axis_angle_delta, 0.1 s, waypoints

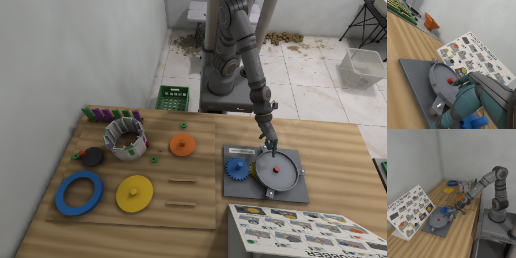R 446 189 908, 21 7 -97, 91 34 22, 61, tips 12 -11 103, 13 89 104, 5 37 63. Base. Camera 830 -87 1621, -53 -4 -85, -8 100 0

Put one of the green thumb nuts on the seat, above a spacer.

position: 0.0 0.0 0.1; rotation: 0.74 -0.34 0.57 0.1; gripper: 6.1; thumb: 0.0 0.1 0.0; index: 0.0 0.0 0.0; middle: 0.0 0.0 0.0
